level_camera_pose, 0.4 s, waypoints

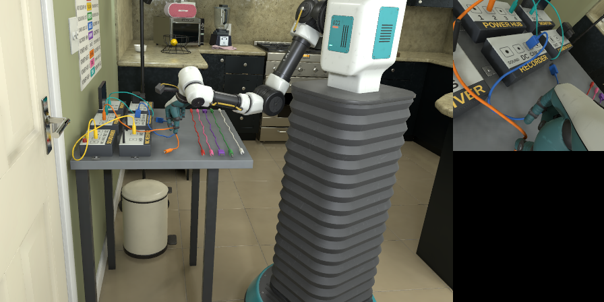R -169 444 1421, 0 100 0, -51 1 86, 12, tips 15 28 124, 15 66 125, 7 44 71, -10 41 65, -21 39 58. Base. Camera 1338, 2 34 94, 100 -6 0
R458611605500600500449501586012t500500500i500500500m500500500r500500500l500500500 B500500500

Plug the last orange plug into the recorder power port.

R458611605500600500449501586011t500501500i500500501m500500503l500500501
